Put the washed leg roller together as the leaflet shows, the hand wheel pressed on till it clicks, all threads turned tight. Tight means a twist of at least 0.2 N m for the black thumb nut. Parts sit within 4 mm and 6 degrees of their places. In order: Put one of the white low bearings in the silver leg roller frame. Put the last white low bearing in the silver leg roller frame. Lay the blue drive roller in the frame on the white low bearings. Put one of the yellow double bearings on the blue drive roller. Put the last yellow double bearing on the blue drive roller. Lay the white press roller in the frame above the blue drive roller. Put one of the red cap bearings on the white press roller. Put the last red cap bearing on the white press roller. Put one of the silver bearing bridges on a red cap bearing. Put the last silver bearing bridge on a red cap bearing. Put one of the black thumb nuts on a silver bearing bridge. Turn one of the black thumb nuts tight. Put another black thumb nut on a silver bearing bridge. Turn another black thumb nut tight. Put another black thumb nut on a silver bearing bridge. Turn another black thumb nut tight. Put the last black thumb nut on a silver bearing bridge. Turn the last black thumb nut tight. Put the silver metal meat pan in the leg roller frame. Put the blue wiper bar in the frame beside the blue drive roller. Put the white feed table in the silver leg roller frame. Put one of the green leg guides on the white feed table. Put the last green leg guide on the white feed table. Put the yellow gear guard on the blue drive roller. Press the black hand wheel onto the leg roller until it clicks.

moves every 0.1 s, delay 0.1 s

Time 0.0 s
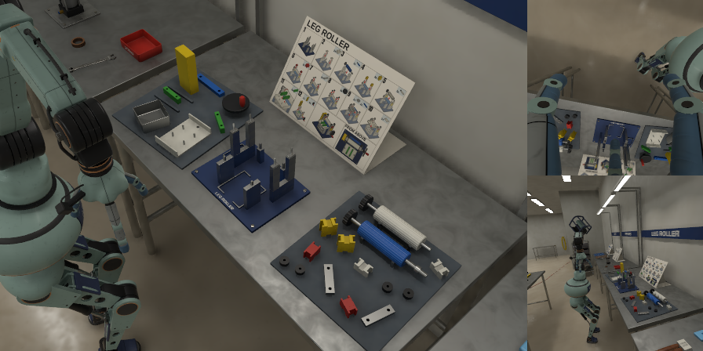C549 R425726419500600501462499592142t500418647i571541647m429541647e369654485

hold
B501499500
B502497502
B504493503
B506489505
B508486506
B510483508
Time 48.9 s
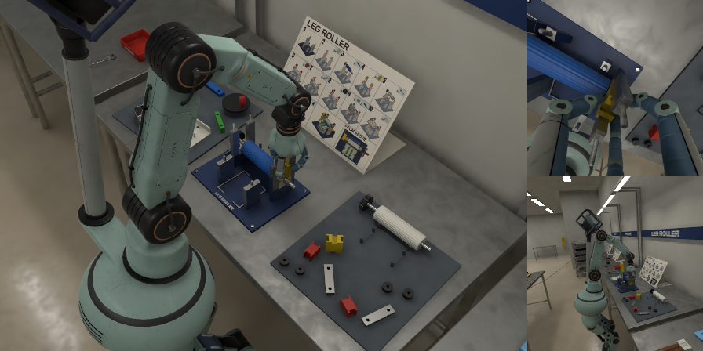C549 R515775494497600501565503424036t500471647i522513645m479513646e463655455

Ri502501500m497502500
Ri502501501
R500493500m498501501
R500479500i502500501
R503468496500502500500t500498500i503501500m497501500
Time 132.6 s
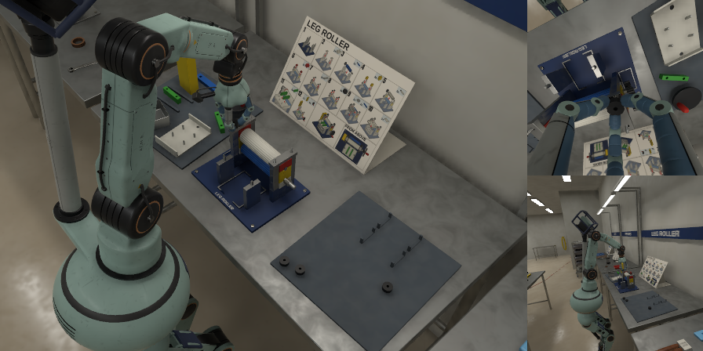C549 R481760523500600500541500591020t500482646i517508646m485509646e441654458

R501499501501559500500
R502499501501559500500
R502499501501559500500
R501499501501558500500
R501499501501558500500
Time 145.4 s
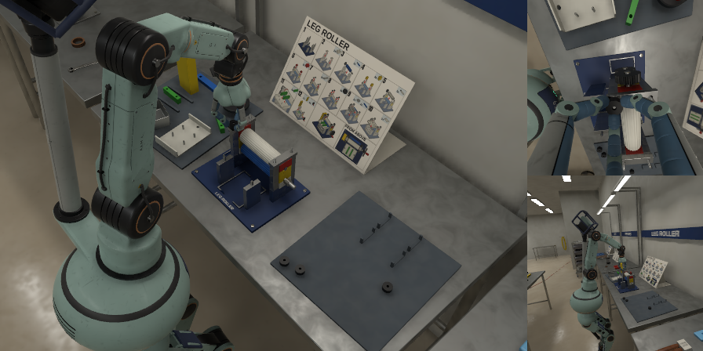C549 R481760523500600500598500482020t500482646i515509647m483508646e441654459

R500500500501559500500t500509496i490495495
R500500500500558500500
R501500500500558500500
R501500500501558500500
R500500501501559500500
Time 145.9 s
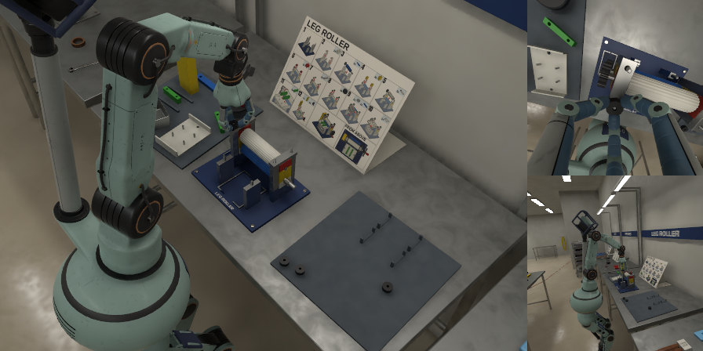C549 R481761523500600500527500404020t500482646i515509647m483508646e441654458

R500500501500546500500t500504499i495497498m506497498
R500500501500521500500t500499500i500499500m500499500
R500500501500492500500t500497500i502501500m498500500
R500500500500465500500t500496500i502501500m497501500
R500500500500450500500
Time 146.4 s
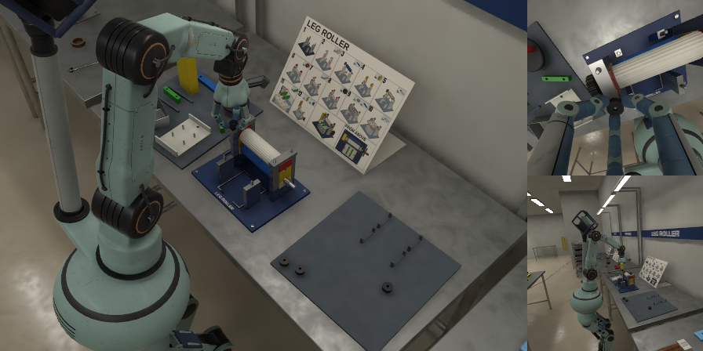C549 R481760523500600500490500400024t500481646i517511647m481509647e441654459

R500500500499446500500t500499500i502501500
R500500500499446500500t500499500i502501499
R500500500500446500500
R500500500500446500500i501500500m501501500
R500500500500446500500
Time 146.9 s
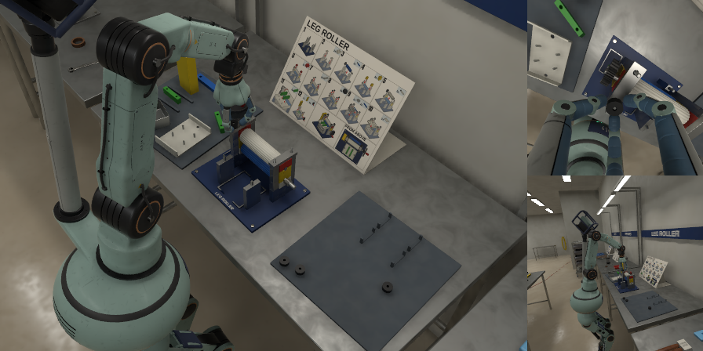C549 R481760523500600500580500440029t500478646i519512646m480510647e441654459

R500500500500445500500
R501500500500445499500
R500500500499445499500
R500500500499445500500
R500500500499446500500
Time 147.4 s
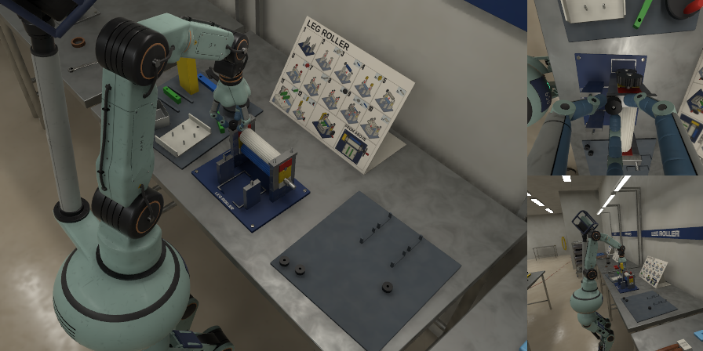C549 R481760523501600500592499540029t500478646i519512647m480511647e441654459

R500500500500446500500
R500500500500445500500
R500500500499445500500
R500500500499446500500
R500501500500445500500
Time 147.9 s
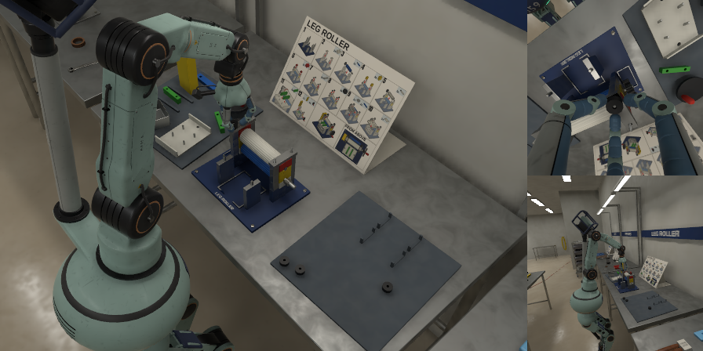C549 R481760523500600500513500599029t500478646i519512647m480511647e441654459

R500500500500445499500
R500500500499446499500
R500500500499445500500
R500500500500445500500
R500500500500458500500t500504501i495497500m505497500
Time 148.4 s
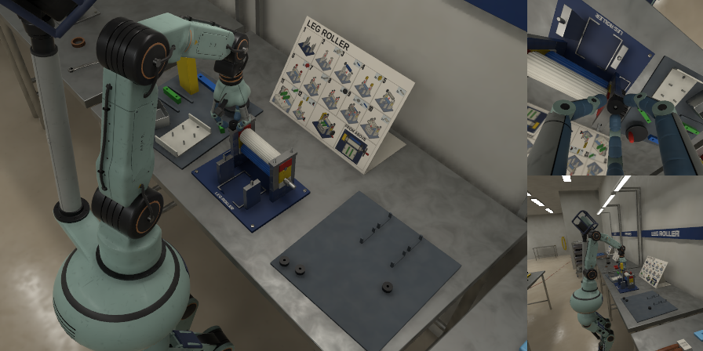C549 R481760523500600500421500561029t500478646i519512647m481511647e441654459

R500500500500480500500
R500500500500495500500t500505500i495497500m505497500
Rt500502499i497498499m502499499
Rt500504497i493496496m506496496
Rt500506497i491494495m509495495
Rt500505498
R501500500500512500500t500508496i487492493m513493493
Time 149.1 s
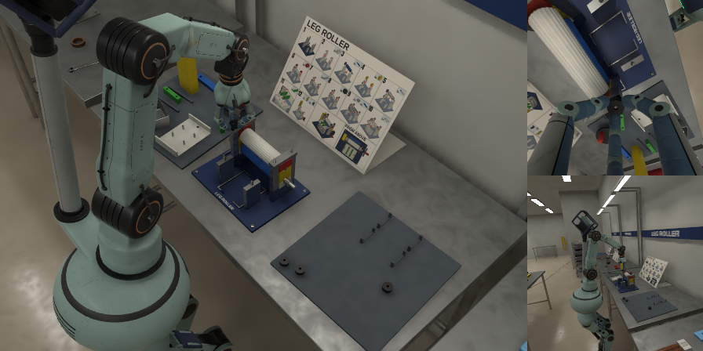C549 R481761523500600500407500536021t500482646i516510647m484509646e441654459

R501500500500534500500t500513494i482489489m518490490
R500500500500550500500t500514494i480489488m519489489
R500499500500553500500t500515492i477488486m520488487
R500499500501554500500t500517491i475487484m522487485
R500500500501555500500t500518490i473487483m523486484
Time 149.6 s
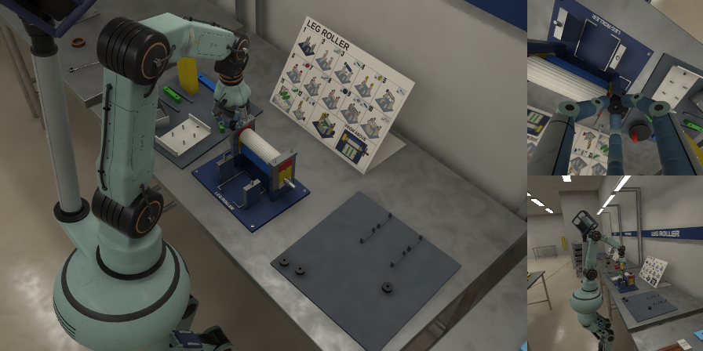C549 R481761523500600500456500590019t500483646i517508646m486508646e441654459

R500499500500555500500m522487485
R500499500500555500500
R500499501501555500500
R500499501501554500500
R500499501501555500500
